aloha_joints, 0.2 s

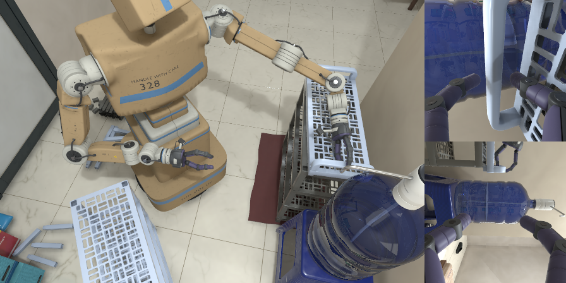R joints 16 28 -56 112 10 -5 20, 420 -2 665, 67 74 0, 0 0 100, 60, tips 0 -38 146, 0 38 146. L joints 77 34 -34 18 -52 20 21, 709 382 703, 80 -50 -33, -28 18 -94, 35, tips 0 26 146, 0 -26 146. Torso joints 233. Camera 872 -267 1588, -47 29 -83, 54 84 -1
[1.342, 0.586, -0.592, 0.311, -0.914, 0.347, 0.365, 0.28, 0.000, 0.026, 0.146, 0.000, -0.026, 0.146, 0.286, 0.489, -0.981, 1.955, 0.173, -0.093, 0.356, 0.47, 0.000, -0.038, 0.146, 0.000, 0.038, 0.146, 0.233]

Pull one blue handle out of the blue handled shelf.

[1.342, 0.585, -0.594, 0.310, -0.912, 0.349, 0.366, 0.22, 0.000, 0.022, 0.146, 0.000, -0.022, 0.146, 0.286, 0.488, -0.982, 1.955, 0.173, -0.092, 0.356, 0.48, 0.000, -0.039, 0.147, 0.000, 0.038, 0.146, 0.233]
